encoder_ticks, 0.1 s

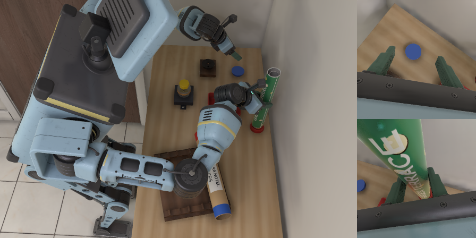R joints 112 12 -81 86 -139 60 -126, 665 72 175, 71 39 -59, 48 -88 0, 41. L joints 79 49 -37 117 -143 104 61, 571 344 151, 56 24 -79, 39 -92 -1, 79. Torso joints 362. Base. Camera 386 -738 1199, -2 57 -82, 100 4 0
3321,2186,1123,3029,461,2725,613,41,2948,2607,1630,3383,418,3227,2738,79,362,0,0,2048

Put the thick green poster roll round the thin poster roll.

3311,2185,1118,3025,450,2717,617,40,2948,2607,1631,3383,418,3227,2738,79,362,0,0,2048
